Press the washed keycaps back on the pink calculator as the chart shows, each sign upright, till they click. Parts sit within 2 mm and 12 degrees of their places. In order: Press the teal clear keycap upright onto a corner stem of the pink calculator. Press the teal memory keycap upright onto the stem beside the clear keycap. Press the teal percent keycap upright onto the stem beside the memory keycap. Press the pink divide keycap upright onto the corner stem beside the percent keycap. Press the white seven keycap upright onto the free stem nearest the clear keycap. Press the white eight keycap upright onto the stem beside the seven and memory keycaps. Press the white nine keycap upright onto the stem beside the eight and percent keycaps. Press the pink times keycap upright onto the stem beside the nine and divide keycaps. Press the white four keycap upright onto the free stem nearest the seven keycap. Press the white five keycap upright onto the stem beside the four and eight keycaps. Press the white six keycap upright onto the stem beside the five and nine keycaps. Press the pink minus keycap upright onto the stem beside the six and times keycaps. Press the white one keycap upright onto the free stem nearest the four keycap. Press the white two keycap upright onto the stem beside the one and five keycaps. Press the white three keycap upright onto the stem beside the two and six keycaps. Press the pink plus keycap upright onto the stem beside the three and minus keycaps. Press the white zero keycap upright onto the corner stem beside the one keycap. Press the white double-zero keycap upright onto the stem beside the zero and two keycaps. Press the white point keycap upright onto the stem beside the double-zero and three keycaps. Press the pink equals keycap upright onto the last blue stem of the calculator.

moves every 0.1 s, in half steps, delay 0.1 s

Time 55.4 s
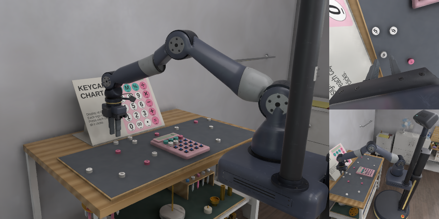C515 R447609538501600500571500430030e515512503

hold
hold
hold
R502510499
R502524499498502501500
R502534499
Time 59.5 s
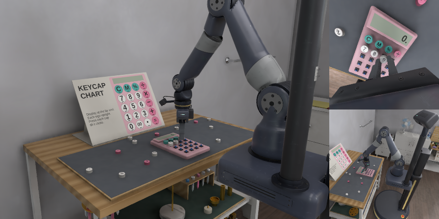C515 R517611534500600500505500600020e548479503

R502514499
R503516501
R501518502
R500518500
hold
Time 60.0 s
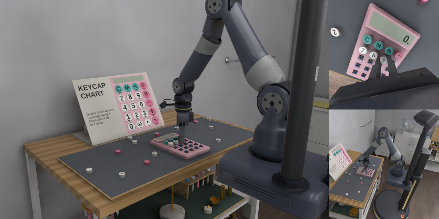C515 R517613534500600500505500600020e547480505

hold
hold
R503506501
R503502501500500500510
R503500501500500500506
hold
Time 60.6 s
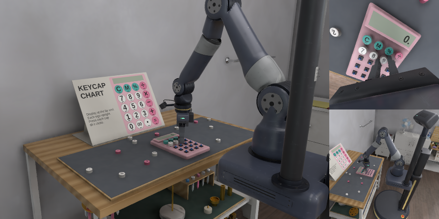C515 R517614534500600500505500600026e547480505

hold
R500496500
R500484500
R499472498500502500504
R491470484500512500500
R477474467500524500500
